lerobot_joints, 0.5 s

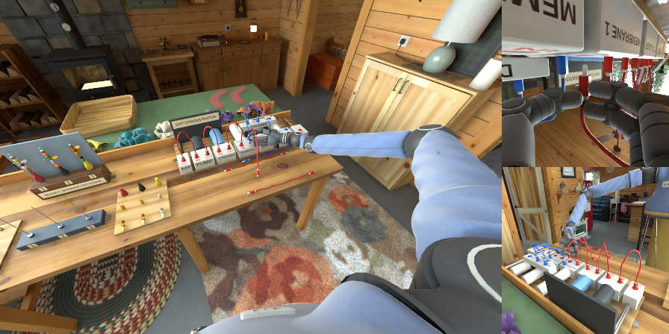R joints 67 54 -101 80 19 28 -9, 958 -257 129, 57 81 -13, -82 58 6, 2, tips 0 -15 160, 15 12 162, -15 8 159. Torso joints 758. Base. Head -16 46. Camera 120 -16 762, 67 -19 -71, -28 -96 0
{"j1.pos": 67.5, "j2.pos": 53.7, "j3.pos": -101.4, "j4.pos": 79.7, "j5.pos": 18.5, "j6.pos": 28.3, "j7.pos": -9.3, "grip.pos": 2, "thumb_x.pos": 0.0, "thumb_y.pos": -14.5, "thumb_z.pos": 160.1, "index_x.pos": 15.2, "index_y.pos": 12.4, "index_z.pos": 162.0, "middle_x.pos": -15.2, "middle_y.pos": 8.1, "middle_z.pos": 159.2, "t1.pos": 757.9, "forward.pos": 0.0, "left.pos": 0.0, "turn_left.pos": 0.0, "pan.pos": -16.0, "tilt.pos": 45.9}

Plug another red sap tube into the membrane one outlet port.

{"j1.pos": 66.5, "j2.pos": 52.8, "j3.pos": -102.3, "j4.pos": 78.3, "j5.pos": 21.1, "j6.pos": 28.8, "j7.pos": -8.7, "grip.pos": 0, "thumb_x.pos": 0.0, "thumb_y.pos": -1.4, "thumb_z.pos": 152.1, "index_x.pos": 15.2, "index_y.pos": -0.5, "index_z.pos": 155.0, "middle_x.pos": -15.2, "middle_y.pos": 1.9, "middle_z.pos": 156.0, "t1.pos": 757.0, "forward.pos": 0.0, "left.pos": 0.0, "turn_left.pos": 0.0, "pan.pos": -16.0, "tilt.pos": 45.9}
